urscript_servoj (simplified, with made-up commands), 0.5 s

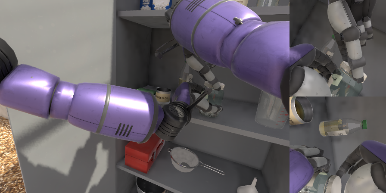R joints 46 3 -40 76 -17 -82 3, 963 -208 154, 20 -64 -74, 95 30 -1, 54, tips 27 27 218, 26 134 220, 11 79 110, -18 75 98, -39 73 89. L joints 37 -14 -58 41 98 45 -1, 956 -213 73, 74 -63 -24, -67 -67 -31, 92, tips 26 -25 218, 36 -147 219, 7 -139 219, -22 -137 213, -48 -141 191. Torso joints 704. Camera 217 -215 292, 87 39 -31, 42 -90 6
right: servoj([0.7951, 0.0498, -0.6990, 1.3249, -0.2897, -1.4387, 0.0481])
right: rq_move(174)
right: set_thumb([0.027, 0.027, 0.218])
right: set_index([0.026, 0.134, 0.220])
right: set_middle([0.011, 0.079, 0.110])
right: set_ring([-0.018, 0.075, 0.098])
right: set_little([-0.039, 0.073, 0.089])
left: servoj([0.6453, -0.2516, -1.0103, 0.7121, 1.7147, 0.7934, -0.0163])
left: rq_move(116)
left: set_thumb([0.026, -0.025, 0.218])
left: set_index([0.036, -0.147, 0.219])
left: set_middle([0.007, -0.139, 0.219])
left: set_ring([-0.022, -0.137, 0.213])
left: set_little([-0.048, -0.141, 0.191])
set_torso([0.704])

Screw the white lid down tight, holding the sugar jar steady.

right: servoj([0.7262, 0.3585, -0.7078, 1.5900, 0.3034, -1.0713, -0.4805])
right: rq_move(170)
right: set_thumb([0.027, 0.025, 0.218])
right: set_index([0.027, 0.137, 0.220])
right: set_middle([0.011, 0.076, 0.129])
right: set_ring([-0.017, 0.071, 0.111])
right: set_little([-0.038, 0.070, 0.098])
left: servoj([0.6437, -0.2499, -1.0108, 0.7168, 1.7137, 0.7945, -0.0198])
left: rq_move(138)
left: set_thumb([0.027, -0.052, 0.214])
left: set_index([0.036, -0.132, 0.219])
left: set_middle([0.008, -0.128, 0.217])
set_torso([0.703])
